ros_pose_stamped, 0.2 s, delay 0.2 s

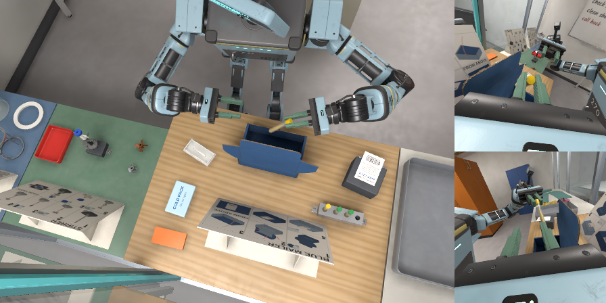R 452 -14 297, 0 100 -5, 100 0 0, 40. L 482 156 306, 22 -95 -22, -97 -24 7, 15. Base. Camera 957 102 1337, -32 -12 -94, -15 99 -7
right_pose: {position: {x: 0.4518, y: -0.0136, z: 0.2971}, orientation: {x: -0.513, y: -0.512, z: -0.487, w: 0.487}}
right_gripper: {position: 0.0401}
left_pose: {position: {x: 0.4822, y: 0.1562, z: 0.3065}, orientation: {x: 0.629, y: -0.464, z: 0.473, w: 0.408}}
left_gripper: {position: 0.0153}
base: {forward: 0.0000, left: 0.0000, turn_left: 0.000}

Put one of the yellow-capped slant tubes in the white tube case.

right_pose: {position: {x: 0.4525, y: -0.0105, z: 0.2971}, orientation: {x: -0.513, y: -0.512, z: -0.487, w: 0.487}}
left_pose: {position: {x: 0.4603, y: 0.0941, z: 0.3310}, orientation: {x: 0.517, y: -0.503, z: 0.491, w: 0.489}}
left_gripper: {position: 0.0000}
base: {forward: 0.0000, left: -0.0001, turn_left: 0.000}
